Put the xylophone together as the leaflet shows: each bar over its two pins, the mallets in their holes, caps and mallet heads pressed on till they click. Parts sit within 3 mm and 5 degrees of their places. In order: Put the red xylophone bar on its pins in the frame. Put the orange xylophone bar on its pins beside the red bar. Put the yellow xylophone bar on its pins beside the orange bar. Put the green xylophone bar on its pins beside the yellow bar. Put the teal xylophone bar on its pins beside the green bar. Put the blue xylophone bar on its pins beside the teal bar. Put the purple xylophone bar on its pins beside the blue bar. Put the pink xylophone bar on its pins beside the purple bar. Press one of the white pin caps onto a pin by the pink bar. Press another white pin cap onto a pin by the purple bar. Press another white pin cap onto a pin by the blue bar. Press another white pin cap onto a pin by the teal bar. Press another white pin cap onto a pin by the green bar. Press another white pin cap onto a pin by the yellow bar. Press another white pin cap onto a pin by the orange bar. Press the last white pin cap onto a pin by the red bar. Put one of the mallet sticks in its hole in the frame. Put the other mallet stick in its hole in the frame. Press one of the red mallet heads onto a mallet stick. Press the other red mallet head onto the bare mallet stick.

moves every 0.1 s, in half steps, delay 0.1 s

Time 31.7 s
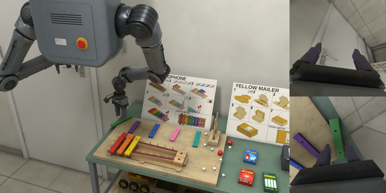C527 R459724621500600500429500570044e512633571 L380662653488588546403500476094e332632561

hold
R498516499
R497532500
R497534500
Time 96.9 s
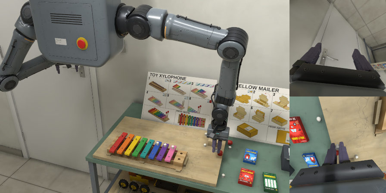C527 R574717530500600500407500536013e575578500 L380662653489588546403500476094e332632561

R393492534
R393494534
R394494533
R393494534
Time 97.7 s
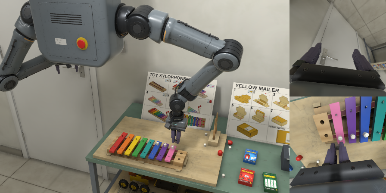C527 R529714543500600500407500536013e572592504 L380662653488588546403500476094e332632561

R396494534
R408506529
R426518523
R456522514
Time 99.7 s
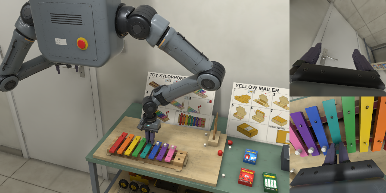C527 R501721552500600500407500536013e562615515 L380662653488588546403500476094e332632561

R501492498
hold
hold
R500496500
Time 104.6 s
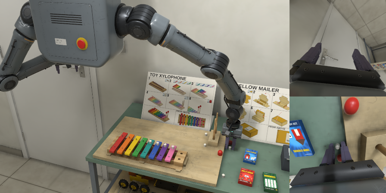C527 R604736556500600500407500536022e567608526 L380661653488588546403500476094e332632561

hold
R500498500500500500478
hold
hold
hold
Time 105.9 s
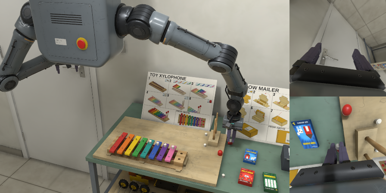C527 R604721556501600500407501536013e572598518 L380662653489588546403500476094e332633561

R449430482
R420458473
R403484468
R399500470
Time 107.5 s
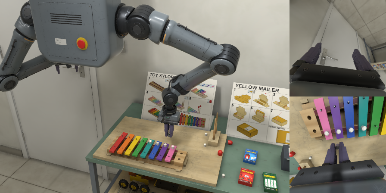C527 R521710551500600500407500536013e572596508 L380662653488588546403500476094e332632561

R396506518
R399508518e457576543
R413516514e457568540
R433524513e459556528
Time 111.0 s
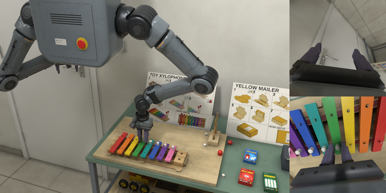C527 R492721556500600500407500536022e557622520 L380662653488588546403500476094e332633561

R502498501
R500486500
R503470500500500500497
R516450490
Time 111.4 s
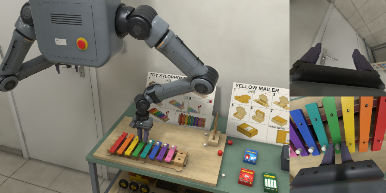C527 R492720556500600500407500536022e557621520 L380662653488588546403500476094e332633561

R533440481
R560460465
R581488454
R589508447
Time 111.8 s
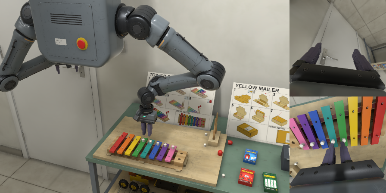C527 R499709552500600500407500536019e563613515 L380661653488588546403500476094e332633561

R589516447
R590520449
R590520449
R590518449
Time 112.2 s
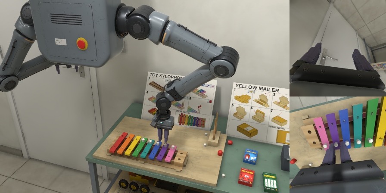C527 R519712541500600500407500536019e571595504 L380662653489588546403500476094e332633561

R590518449
R590518449
R589518447
R589518450
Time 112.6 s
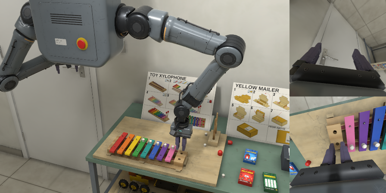C527 R539716529500600500407500536019e573584499 L380662653489588546403500476094e332633561

R590518449
R589518447
R589518447
R587518449
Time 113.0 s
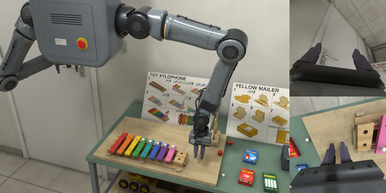C527 R559720518500600500407500536019e574579498 L380662653488588546403500476094e332633561

R586520450
R575522457
R559522466
R538520480
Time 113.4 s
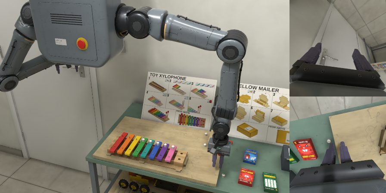C527 R578725508500600500407500536019e574580497 L380662653488588546403500476094e332633561

R519516490
R507510495
hold
hold
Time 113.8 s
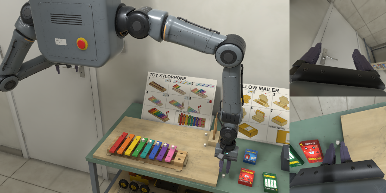C527 R584728505500600500407500536019e573584497 L380661653488588546403500476094e332633561

hold
R500500500500506500511
R500500500500512500500
R500498500500520500500
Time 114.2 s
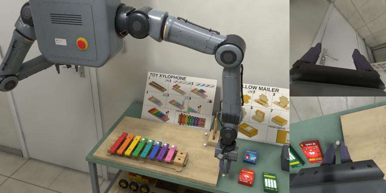C527 R584728505500600500408500539019e573584497 L380662653488588546403500476094e332633561

R499498502500530500500
R500498500500534500500
R500498500500536500500
R500498500500536500500
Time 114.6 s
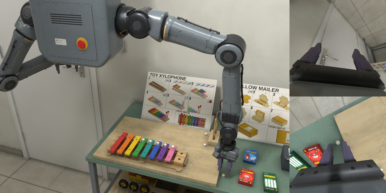C527 R584728505500600500419500558030e573584497 L380662653488588546403500476094e332633561

R502498501500536500500e502498504
R501498498500538500500
R502498501500538500500
R498498499500536500500
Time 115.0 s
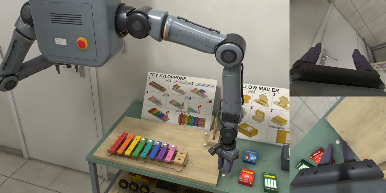C527 R584727505500600500439500579030e573583497 L380661653488588546403500476094e332632561

R500498500500536500500
R500498500500536500500
R500498500500536500500
R500498500500536500500
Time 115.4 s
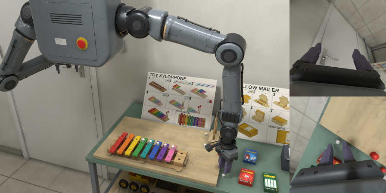C527 R584727505500600500466500594030e573583497 L380662653488588546403500476094e332632561

R502500501500536500500
R500500500500536500500
R498500499500536500500
R501498498500536500500
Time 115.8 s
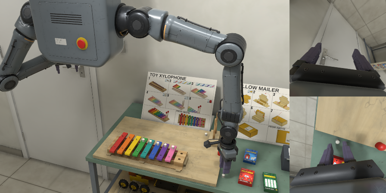C527 R584727505500600500490500600030e573583497 L380662653488588546403500476094e332632561

R502498501500538500500
R500500500500538500500
R498502499500534500500
R497502500500526500500
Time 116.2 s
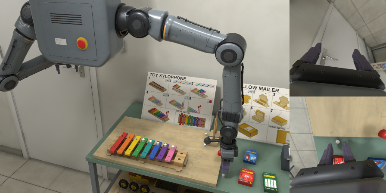C527 R584727505500600500519500598030e573582497 L380662653488588546403500476094e332632561

R499500502500518500500e492504482
R499500502500514500500e485506468
R501500496500512500500e484508467
R503506500500508500500
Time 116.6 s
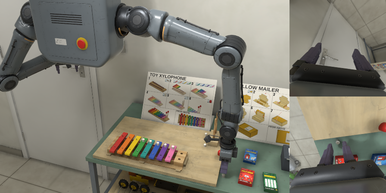C527 R583727505500600500533500595030e571583493 L380662653488588546403500476094e332632561

R504510501500506500500
hold
hold
hold
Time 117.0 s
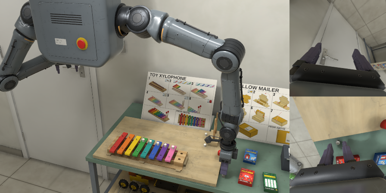C527 R584728505500600500536500593030e569586491 L380661653488588546403500476094e332632561

hold
R499518502
R499534502
R499538502
R500530500
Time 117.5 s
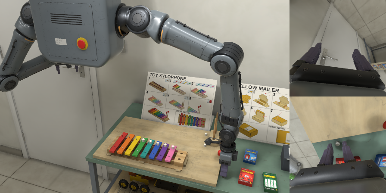C527 R583733505500600500536500593030e567592490 L380662653488588546403500476094e332632561

R500516500
R500506500
hold
R500500500500500500470
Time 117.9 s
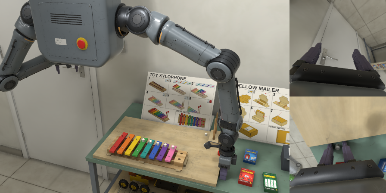C527 R584736505500600500536500593030e566595490 L380662653488588546403500476094e332632561

hold
hold
hold
hold
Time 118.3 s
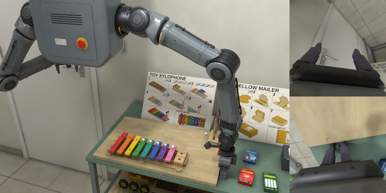C527 R584736505500600500536500593014e566595490 L380662653488588546403500476094e332632561

hold
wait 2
Re494502492
Re486508483
Re483510480
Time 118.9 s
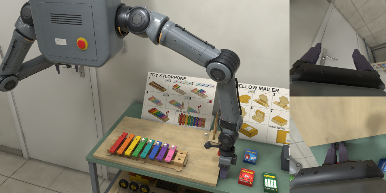C527 R584736505500600500536500593013e565595489 L380661653488588546403500476094e332632561

Re479512476
Re476516473
R500500500e474518475
Re473518476
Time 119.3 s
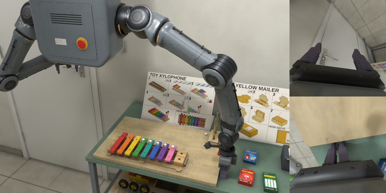C527 R584736505500600500536500593013e561598484 L380662653488588546403500476094e332633561

Re469524478
Re466524478
Re465526480
Re463528481
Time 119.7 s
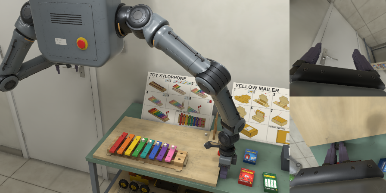C527 R584736505500600500536500593013e554603479 L380661653488588546403500476094e332632561

Re461530484
Re461530487
Re460532491
Re457534494
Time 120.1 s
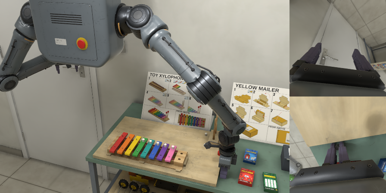C527 R584736505500600500536500593013e546609475 L380662653488588546403500476094e332632561

Re457534497
Re457534500
Re459534504
Re459534507
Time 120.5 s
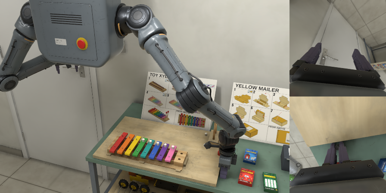C527 R584736505500600500536500593013e537617474 L380662653488588546403500476094e332632561

R500500500e460532510
R500488500e472516502
R500470500
R500440500
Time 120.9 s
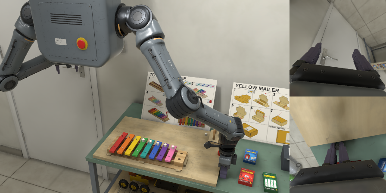C527 R583735505500600500536500593013e529623476 L380661653488588546403500476094e332632561

R495418503500498500500
R470418516500492500500
R443432532502484501500
R418460545502478501500
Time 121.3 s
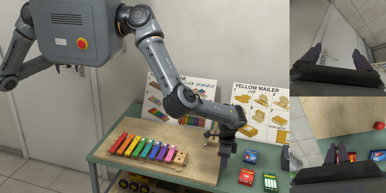C527 R581719507501600500533500594013e525618468 L380662653489588546403500476094e332632561

R407484552500474500500
R402496555499474502500e456510493
R403498556500474503500e457514497
R406498556502474501500e464510498
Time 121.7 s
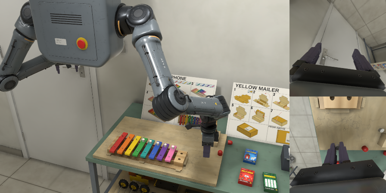C527 R562714517501600499515501599013e516617464 L380662653488588546403500476094e332632561

R404498555500472500500
R403498553500472500500
R403498553502474501500
R406498553502474501500
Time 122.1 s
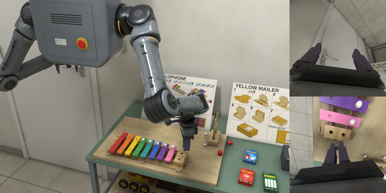C527 R540713529501600499494501600013e509619463 L380662653488588546403500476094e332632561

R406498553500474500500
R404498555500474500500e498510509
R404498555502474501500e514510512
R407498554502474501500e527514518
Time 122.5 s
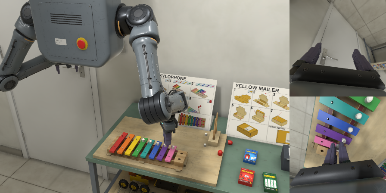C527 R519713540500600500475500597013e505622465 L380662653488588546403500476094e332632561

R404498555502474501500e539518529
R403498553500472500500e548526542
R407500552500474500500e548534555
R419508544502476501500e540534561
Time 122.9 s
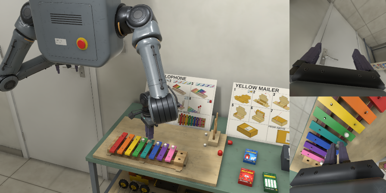C527 R497712552500600500455500589013e513626471 L380661653488588546403500476094e332632561

R434518536500480503500e530530560
R459524520e519522546
R482524508500496500500e513510525
R494516500e506504508
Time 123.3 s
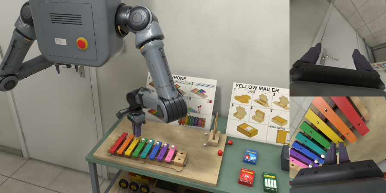C527 R483716560500600500443500582013e522633485 L380662654488588546403500476094e332632561

Re503500503
hold
hold
R498502499
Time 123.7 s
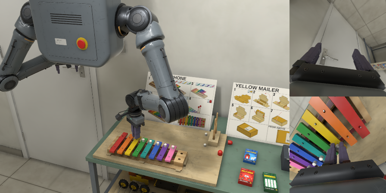C527 R483718560500600500443500582013e522633485 L380661653488588546403500476094e332632561

R500504500
R502506501
R500510500
R500514500
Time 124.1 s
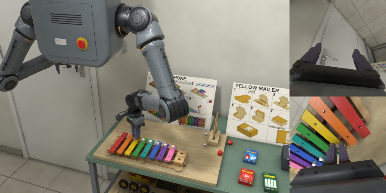C527 R483718560500600500443500582013e522633486 L380662653488588546403500476094e332632561

R500516500
R498514499
R500512500
R498512499
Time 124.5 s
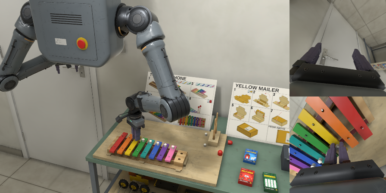C527 R483721560500600500443500582013e524633487 L380662653488588546403500476094e332632561

R498510499
R498502499
R498494499
R498492499
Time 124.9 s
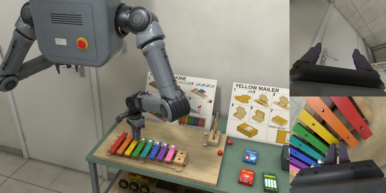C527 R483721560500600500443500582013e523633487 L380662653488588546403500476094e332633561

R500494500
hold
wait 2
R500500500
R500504500500500500510
